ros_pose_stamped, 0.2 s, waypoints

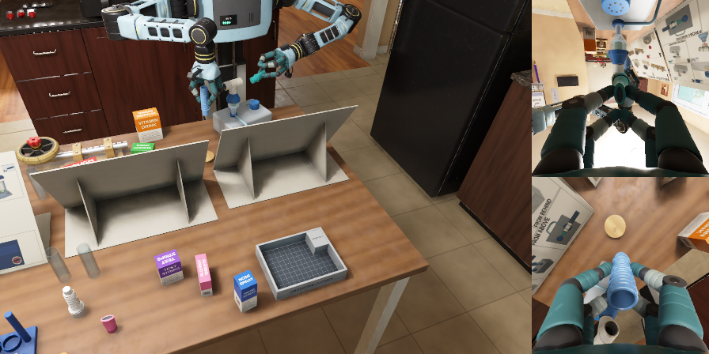R 464 -238 1062, 0 0 -100, -75 -66 0, 18, tips 19 -16 131, 19 19 130, -19 3 129, -19 -7 129. L 389 -10 1091, 22 -96 -18, 97 23 0, 7, tips 19 11 130, 19 -12 131, -19 -6 130, -19 5 130. Base. Camera 1576 -543 1731, -68 32 -66, 40 91 3
right_pose: {position: {x: 0.4645, y: -0.2383, z: 1.0617}, orientation: {x: 0.911, y: -0.413, z: 0.002, w: 0.002}}
right_gripper: {position: 0.0183}
right_thumb: {thumb_x: 0.0188, thumb_y: -0.0156, thumb_z: 0.1306}
right_index: {index_x: 0.0186, index_y: 0.0189, index_z: 0.1302}
right_middle: {middle_x: -0.0186, middle_y: 0.0032, middle_z: 0.1290}
right_ring: {ring_x: -0.0186, ring_y: -0.0072, ring_z: 0.1292}
left_pose: {position: {x: 0.3892, y: -0.0098, z: 1.0909}, orientation: {x: 0.479, y: 0.601, z: -0.397, w: 0.502}}
left_gripper: {position: 0.0071}
left_thumb: {thumb_x: 0.0191, thumb_y: 0.0114, thumb_z: 0.1301}
left_index: {index_x: 0.0186, index_y: -0.0119, index_z: 0.1308}
left_middle: {middle_x: -0.0186, middle_y: -0.0056, middle_z: 0.1298}
left_ring: {ring_x: -0.0186, ring_y: 0.0050, ring_z: 0.1299}
base: {forward: 0.0000, left: 0.0000, turn_left: 0.000}

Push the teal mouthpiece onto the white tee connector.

right_pose: {position: {x: 0.4645, y: -0.2384, z: 1.0616}, orientation: {x: 0.911, y: -0.413, z: 0.002, w: 0.002}}
right_gripper: {position: 0.0035}
right_thumb: {thumb_x: 0.0188, thumb_y: -0.0008, thumb_z: 0.1249}
right_index: {index_x: 0.0186, index_y: -0.0062, index_z: 0.1186}
right_middle: {middle_x: -0.0186, middle_y: -0.0161, middle_z: 0.1175}
right_ring: {ring_x: -0.0186, ring_y: 0.0131, ring_z: 0.1176}
left_pose: {position: {x: 0.3850, y: -0.0232, z: 1.1070}, orientation: {x: 0.438, y: 0.559, z: -0.437, w: 0.551}}
left_gripper: {position: 0.0000}
left_thumb: {thumb_x: 0.0190, thumb_y: -0.0015, thumb_z: 0.1242}
left_index: {index_x: 0.0186, index_y: 0.0090, index_z: 0.1208}
left_middle: {middle_x: -0.0186, middle_y: 0.0124, middle_z: 0.1198}
left_ring: {ring_x: -0.0186, ring_y: -0.0129, ring_z: 0.1199}
base: {forward: 0.0000, left: 0.0001, turn_left: 0.000}
